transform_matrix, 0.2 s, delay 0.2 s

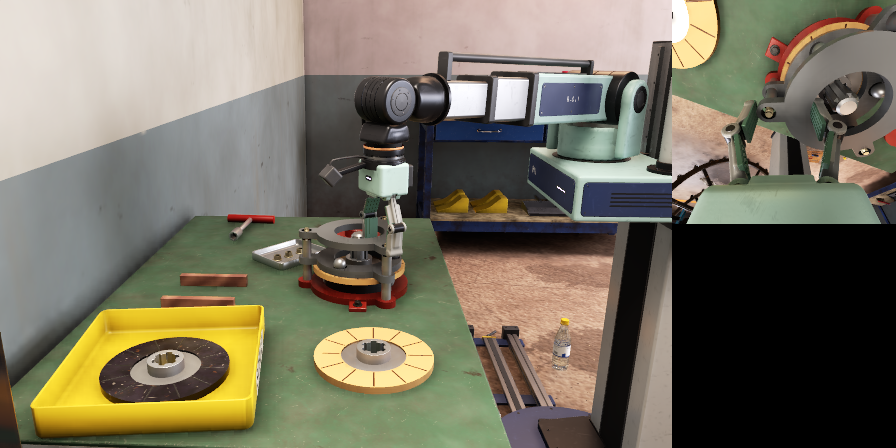R 523 419 104, 0 -1 -100, 50 -87 1, 63. Base. Camera 545 1320 401, 6 -96 -28, -100 -6 0
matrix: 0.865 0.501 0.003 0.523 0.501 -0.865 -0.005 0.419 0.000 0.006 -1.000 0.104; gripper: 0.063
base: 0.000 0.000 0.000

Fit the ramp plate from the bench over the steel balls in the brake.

matrix: 0.865 0.501 0.015 0.524 0.501 -0.865 -0.025 0.419 0.000 0.029 -1.000 0.095; gripper: 0.053
